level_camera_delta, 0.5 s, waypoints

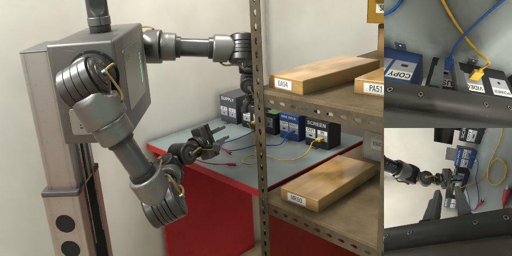R 60 557 1537, 69 -2 73, 29 93 -24, 26. L 240 643 1843, 26 94 21, -62 -1 78, 16. Base. Camera 698, -3 32 95, 100 9 0

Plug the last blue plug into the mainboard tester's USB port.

R500500500 L511500508500500500484 B500500500
